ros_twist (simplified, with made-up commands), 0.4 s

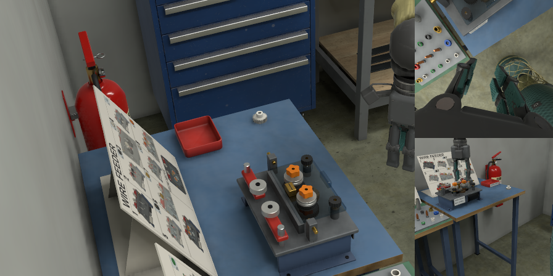R 658 -15 221, 0 1 -100, -90 -43 -1, 41. Camera 1401 611 1009, -37 -70 -61, -84 54 -11

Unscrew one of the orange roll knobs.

twist: {linear: {x: 0.166, y: -0.222, z: -0.039}, angular: {x: 0.00, y: 0.02, z: -1.34}}
gripper: {position: 0.041}
